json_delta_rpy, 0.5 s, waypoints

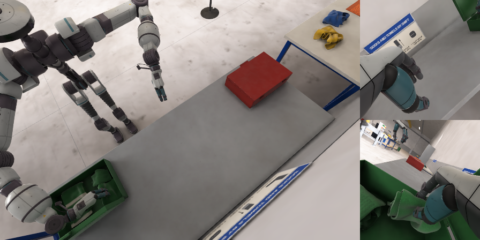R 820 -176 912, -1 49 -87, -1 87 49, 2, tips 24 45 154, 33 70 155, 5 66 155. L 519 444 1025, 30 -7 -95, -92 25 -31, 48, tips 21 -24 154, 30 -92 155, 6 -93 155. Base. Camera 1151 234 1988, -38 19 -90, 58 81 -7

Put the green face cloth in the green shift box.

{"right": {"position": {"x": -1.2, "y": -20.8, "z": -6.8}, "rotation": {"roll": -0.2, "pitch": -0.2, "yaw": -0.5}, "grip": 0.00, "thumb": {"thumb_x": 1.4, "thumb_y": 33.9, "thumb_z": -14.7}, "index": {"index_x": -3.8, "index_y": -20.8, "index_z": -9.3}, "middle": {"middle_x": 0.9, "middle_y": -11.3, "middle_z": -5.9}}, "left": {"position": {"x": 0.0, "y": 0.0, "z": 0.1}, "thumb": {"thumb_x": 0.0, "thumb_y": 0.5, "thumb_z": -0.1}, "index": {"index_x": 0.0, "index_y": -0.7, "index_z": 0.1}, "middle": {"middle_x": 0.0, "middle_y": -0.1, "middle_z": 0.0}}, "base": {"forward": 0.0, "left": 0.2, "turn_left": 0.0}}
